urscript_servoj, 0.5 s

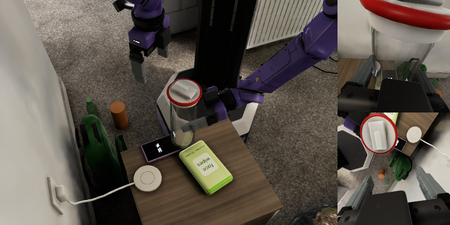R joints 136 2 39 90 129 69 125, 502 -30 370, -1 0 -100, 99 -11 -1, 94. L joints 96 23 22 105 -81 64 -36, 491 49 185, 57 -78 -26, -81 -59 -1, 77. Torso joints 647. Camera 971 233 888, -54 -26 -80, -41 91 -2
servoj([2.3673, 0.0357, 0.6766, 1.5654, 2.2470, 1.2006, 2.1744]) # right
rq_move(0) # right
servoj([1.6821, 0.3984, 0.3885, 1.8334, -1.4208, 1.1217, -0.6334]) # left
rq_move(45) # left
set_torso([0.647])

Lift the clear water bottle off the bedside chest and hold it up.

servoj([2.2958, -0.1708, 0.7082, 1.4707, 2.3307, 1.1241, 2.6093]) # right
servoj([1.6810, 0.3977, 0.3848, 1.8436, -1.4429, 1.1258, -0.6338]) # left
rq_move(72) # left
